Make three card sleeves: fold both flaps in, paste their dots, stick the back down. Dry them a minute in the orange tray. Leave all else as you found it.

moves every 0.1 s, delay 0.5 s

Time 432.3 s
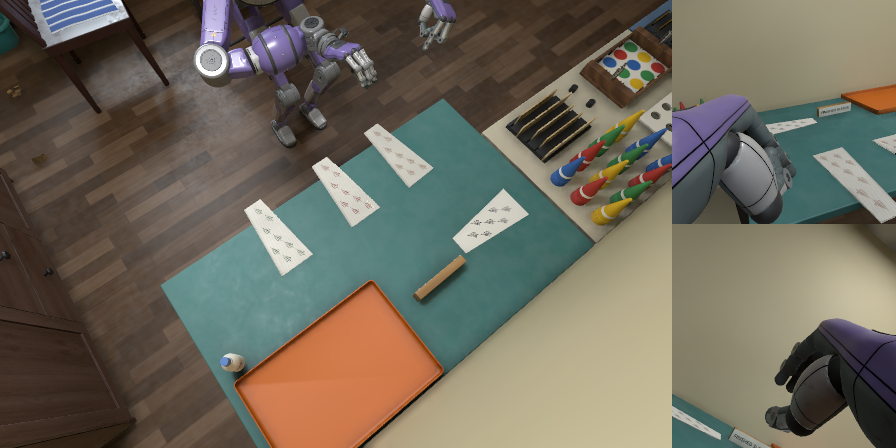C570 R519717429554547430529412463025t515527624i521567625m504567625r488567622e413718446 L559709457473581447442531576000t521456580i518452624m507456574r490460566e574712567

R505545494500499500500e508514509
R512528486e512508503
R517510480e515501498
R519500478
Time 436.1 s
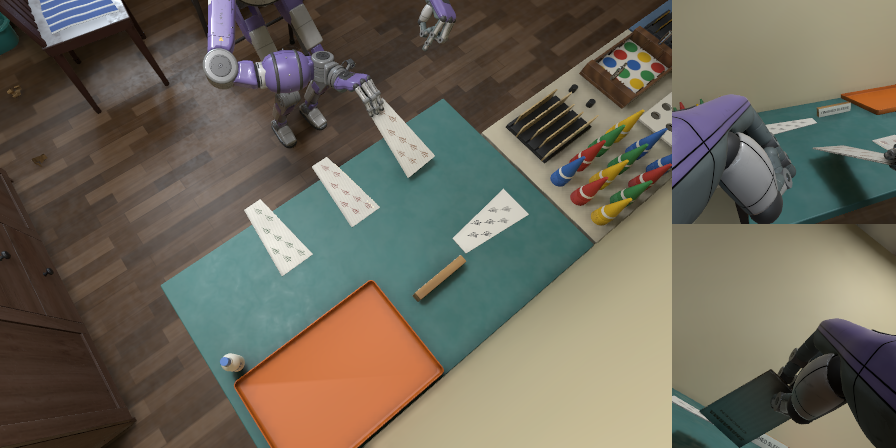C570 R527722420559539430525408470000t516541623i521556625m503553625r487551621e418719446 L559709457473581447442531576000t521456580i518452624m507456574r490460566e574712568

Rt499513496m501494497
R500499500
hold
hold
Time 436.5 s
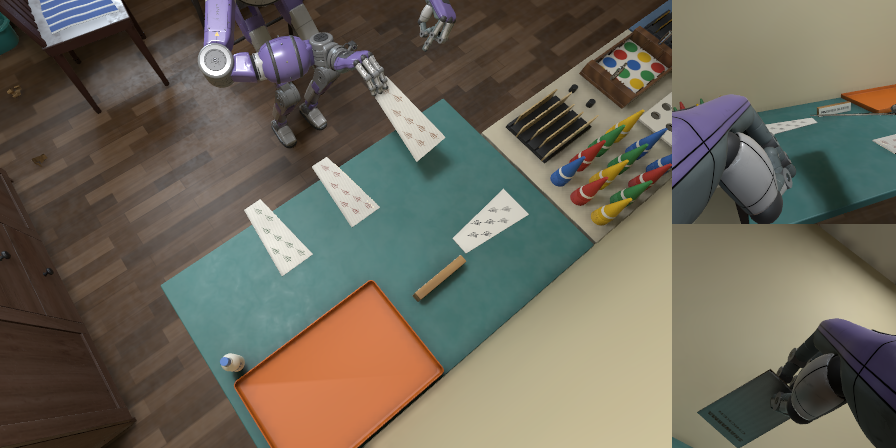C570 R527702420561532428521405475000t516541623i522556625m503553625r487550621e418712443 L559709457473581447442531576000t521456580i518452624m507456574r490460566e574712568

B503498500
B506494500
B511489500
B515485500
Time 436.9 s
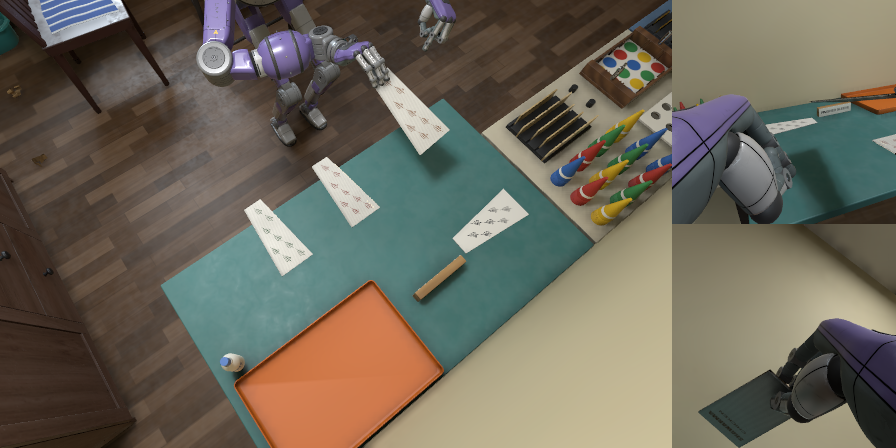C570 R526699420561531427520405476000t516541624i522556625m504553625r487550621e418711443 L559709457473581447442531576000t521456580i518452624m507456574r490460566e574712567

B519481499
B523477499
B527473499
Rt499512495i498489495m501493496 B530470500
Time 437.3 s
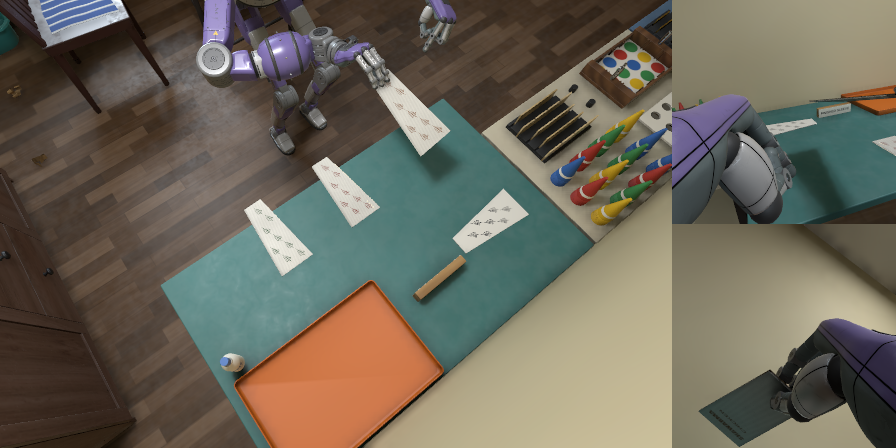C570 R526699417561531427520405477000t516541624i522556625m504553625r487550621e418711439 L559709454473581447442531576000t521456580i518452624m507456574r490460566e574712564

B533468500
B535465499
B537463499
B539461499
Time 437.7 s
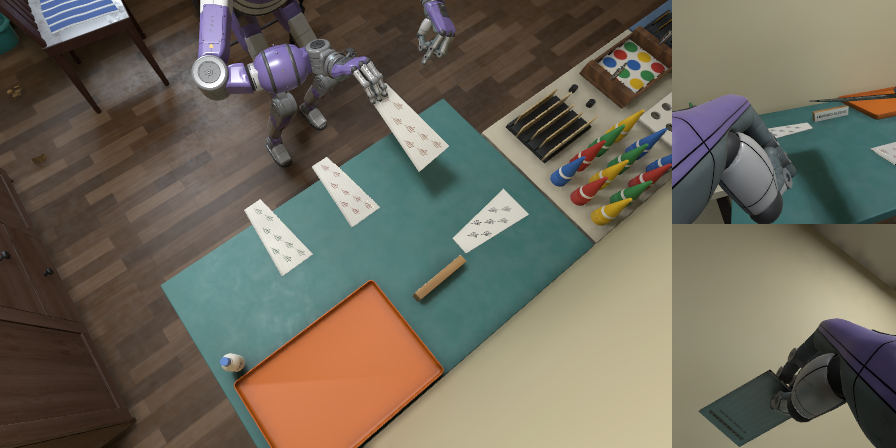C570 R524699404561531427520405476000t516541624i522556625m504553625r487550621e416711426 L557709441473581447443531576000t521456580i518452624m507456574r490460566e572712551

B540461499
B540461499
B540461499
B538462499
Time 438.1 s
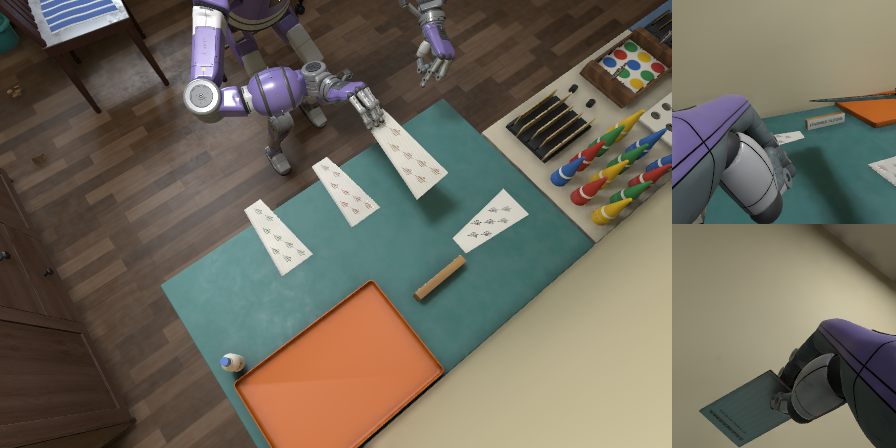C570 R521699384561531427520405476000t516541624i520555625m505553625r487550621e413711406 L554709420473581447443531576000t521456580i518452624m507456574r490460566e569712531

B537463499
B536464500
B534466500
B532469499
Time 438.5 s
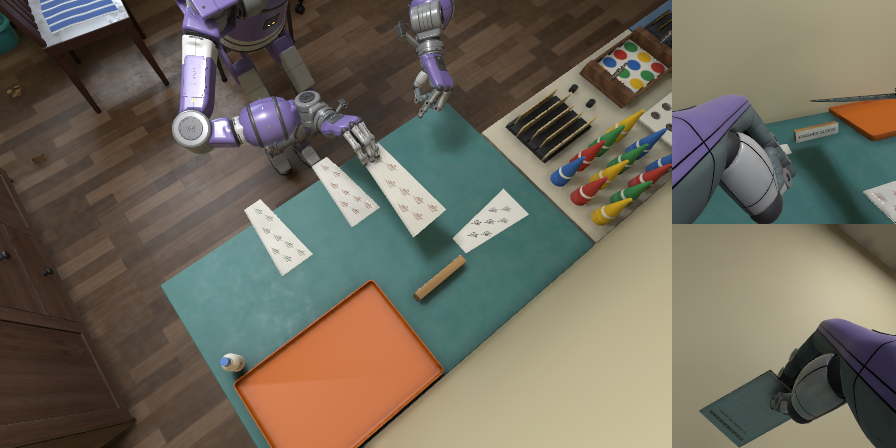C570 R518699359561531427520405476000t516541624i520555625m505553625r487550621e410711383 L551709396473581447443531576000t521456580i518452624m507456574r490460566e566712507

B528472499
B525475499
B521479500
Rt498512496 B518483500
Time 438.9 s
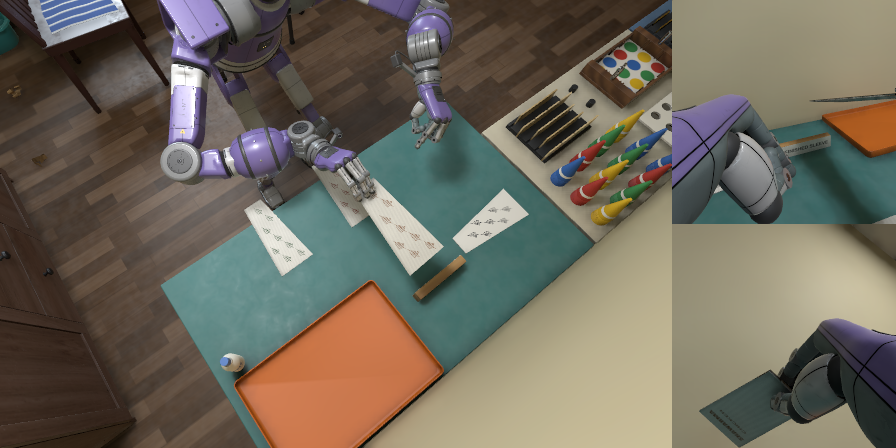C570 R514699338561531427520405476000t516541624i520555625m505553625r487550621e406711361 L548709375473581447443531576000t521456580i518452624m507456574r490460566e563712485

B513487500
B509491499
hold
hold
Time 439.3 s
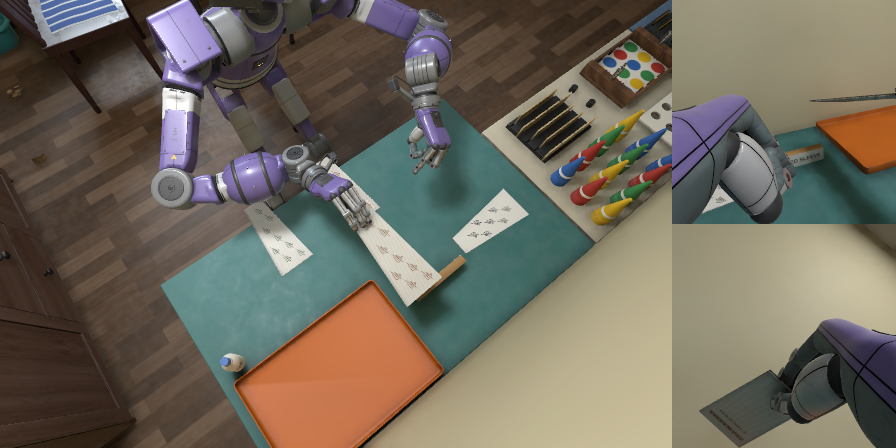C570 R512699323560531426520405476000t516541624i520555625m505553625r487550621e404711346 L545709359473581447443531576000t521456580i518452624m507456574r490460566e561712470

hold
hold
hold
hold
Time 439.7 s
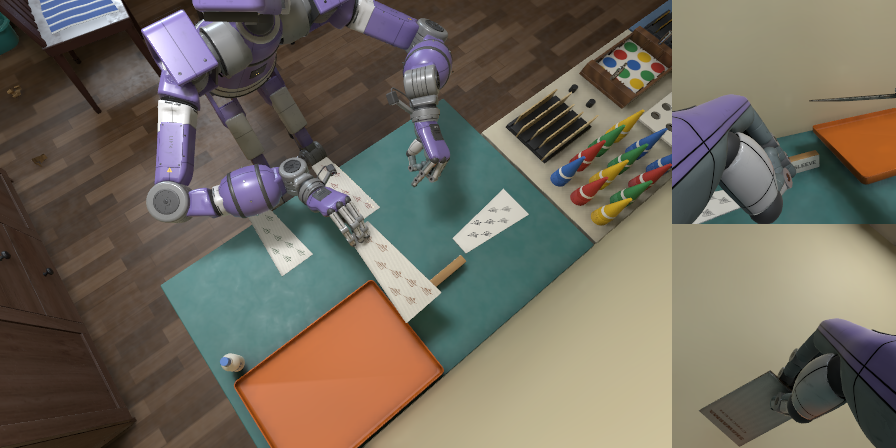C570 R511699317560531426520405476000t515540624i520555625m505552625r487550621e403711341 L544709353473581448443531577000t521456580i518452624m507456574r490460566e560712464

R500500500
hold
hold
R502500477500501500500
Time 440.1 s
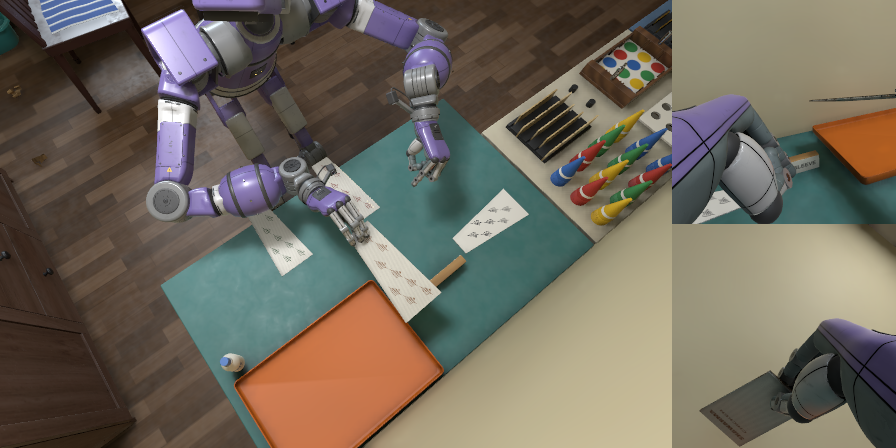C570 R511699317560531426520405476000t515540624i520555625m505552625r487550621e403711341 L544709354473581447443531576000t521456580i518452624m507456574r490460566e560712464

R504501454500503500500i500490496m500493495
R504501443500503500500e503492497
R503501444500503500500e506492497
R503506445500503500500e510496498
R504514450501503500500e514501499
R504529462504502503500e513505501
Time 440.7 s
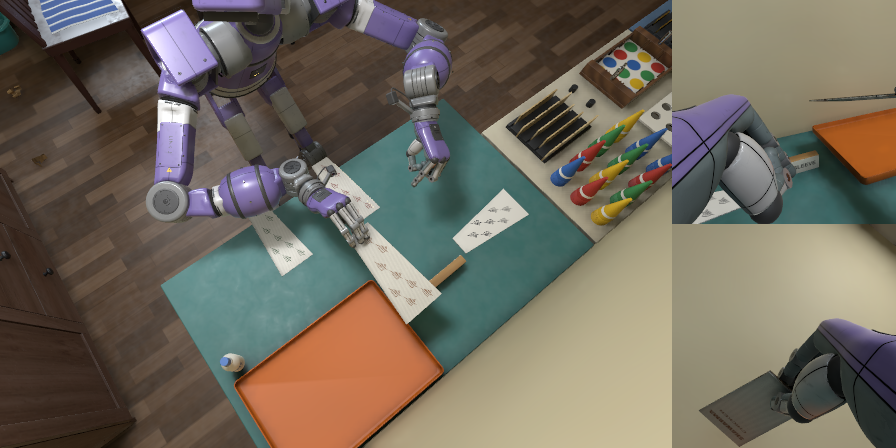C570 R512699311559531426519405476000t515540624i520555625m505552625r487550621e403711341 L544709354473581447443531576000t521456580i518452624m507456574r490460566e560712464

R504542477507501505500e509508503
R503551489509501506500e508511504
R502550496509500506500e506512504
R500545500509500506500e503510504
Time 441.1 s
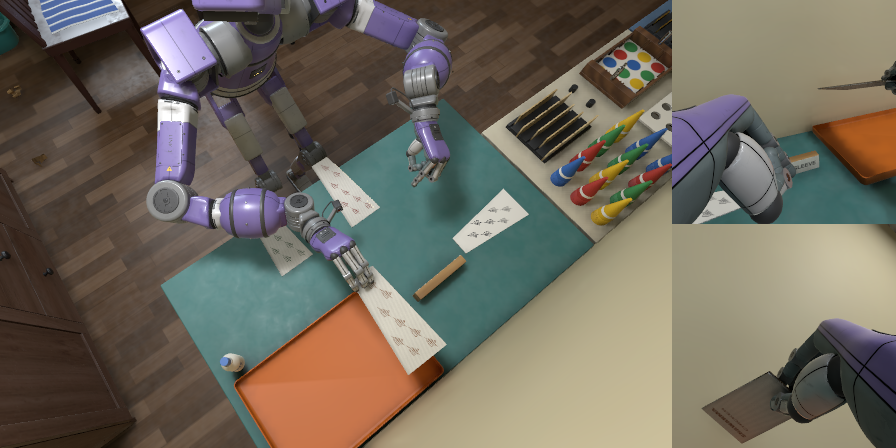C570 R513701288556531423518405475000t515540624i521555625m505552624r487550621e407709340 L544709354473581447443531576000t521456580i518452624m507456574r490460566e560712464

R498537503508500506500e500507503
R496530505507500506500e498505502
R496528506508500506500e497503501
R496522504511500508500e497495498
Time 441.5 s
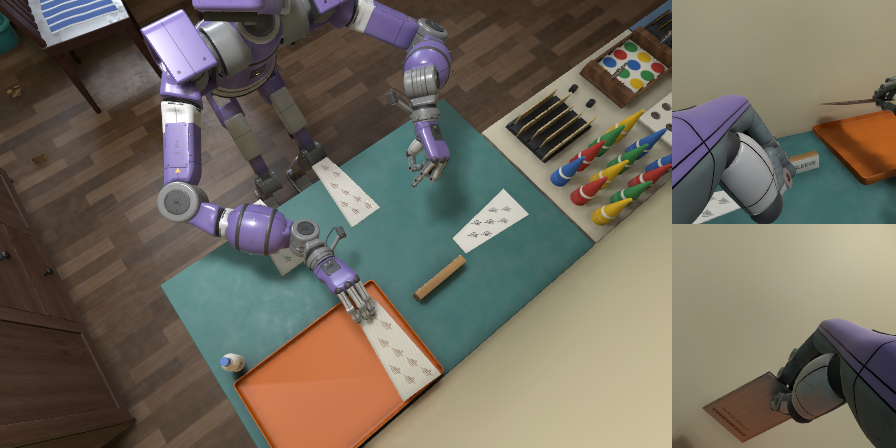C570 R514719279552542426524409465000t515540624i521555625m505552624r487550621e411713341 L544709354473581447443531576000t521456580i518452624m507456574r490460566e560712464

R498516503514500510500t499514495i499492497m499494498r501500500e498487495
R499508502511500507500
hold
Ri500493497m501492496r500501500
